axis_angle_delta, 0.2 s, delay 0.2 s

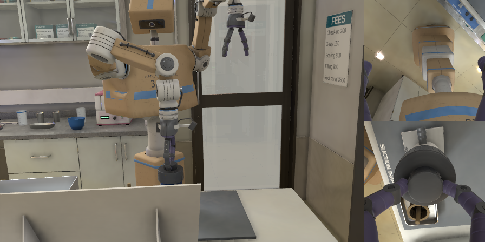R 431 -318 156, -1 0 -100, 59 -81 0, 36, tips 0 -26 146, 0 27 146. L 392 95 494, 2 0 -100, 0 -100 0, 126, tips 0 75 146, 0 -74 147. Base. Camera 1151 -974 496, -70 69 -20, 71 70 -3

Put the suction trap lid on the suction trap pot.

right position: 0.0 0.0 -2.1; rotation: -0.66 -0.75 -0.09 0.1; gripper: 2.1; thumb: 0.0 2.3 -0.9; index: 0.0 -3.5 -1.5
left position: 0.0 0.0 0.0
base: 0.0 0.0 0.0
